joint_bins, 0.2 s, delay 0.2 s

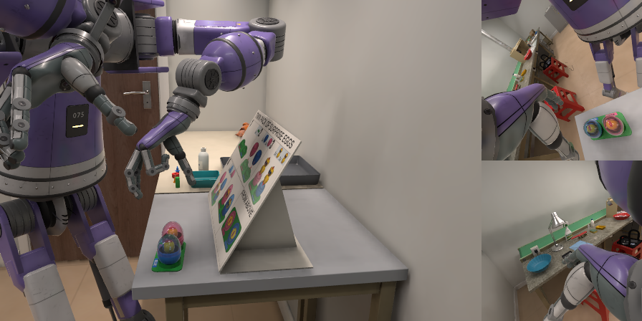R joints 138 43 -122 141 -118 115 26, 427 -242 329, 74 -9 -67, -13 -99 0, 96, tips 15 -12 123, 21 106 124, 4 106 125, -13 107 122. L joints 112 42 -112 134 82 -41 -35, 291 12 171, 27 -5 -96, 51 85 10, 90, tips 15 6 125, 24 -99 126, 6 -99 126, -10 -40 66. Torso joints 484. Base. Camera 779 -461 408, -53 80 -27, 83 55 1

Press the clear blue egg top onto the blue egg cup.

done
